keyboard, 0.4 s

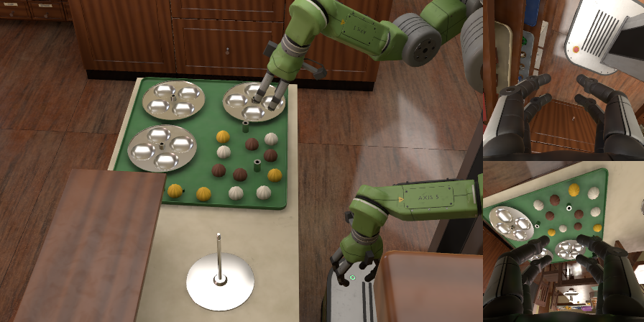R 67 824 1047, -31 94 12, -31 2 -95, 41, tips 18 -29 146, 18 28 146, -18 28 146, -18 -28 146. L 280 1161 782, 0 100 0, 97 0 22, 39, tips 18 27 147, 18 -27 147, -18 -27 147, -18 27 147. Base. Camera 1889, 0 71 71, 100 -1 0

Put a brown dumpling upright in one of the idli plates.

R> d5 r3 w27 i3 e5 j11
